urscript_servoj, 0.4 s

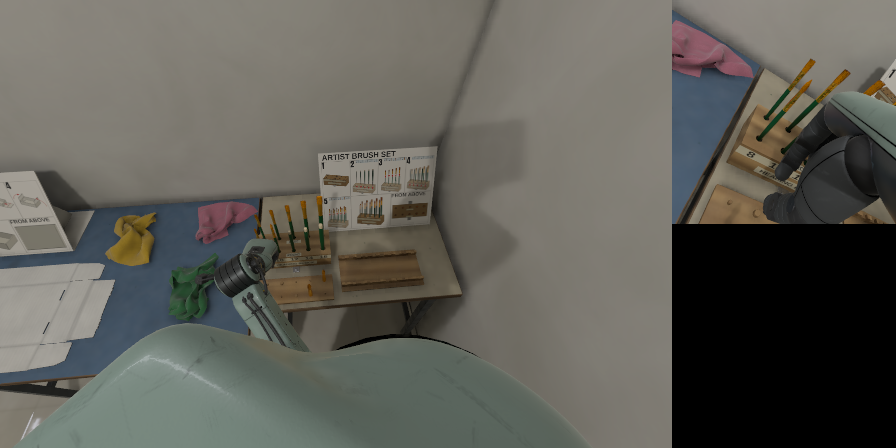R joints -79 2 118 -23 -89 37, 235 453 922, -1 3 -100, 80 59 1, 7, tips 19 37 149, 21 74 151, 8 52 89, -13 48 80. Torso joints 707. Base. Head 40 54. Camera 86 46 1677, 45 37 -81, 64 -77 0
servoj([-1.3769, 0.0269, 2.0556, -0.4049, -1.5532, 0.6465])
rq_move(240)
set_thumb([0.019, 0.037, 0.149])
set_index([0.021, 0.074, 0.151])
set_middle([0.008, 0.052, 0.089])
set_ring([-0.013, 0.048, 0.080])
set_torso([0.707])
set_base([0.000, 0.000, 0.0000])
set_head([0.6918, 0.9511])

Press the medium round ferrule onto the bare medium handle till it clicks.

servoj([-1.4362, -0.0614, 1.9975, -0.4245, -1.4306, 0.7453])
rq_move(239)
set_middle([0.007, 0.052, 0.089])
set_base([0.000, 0.000, -0.0005])
set_head([0.6895, 0.9512])
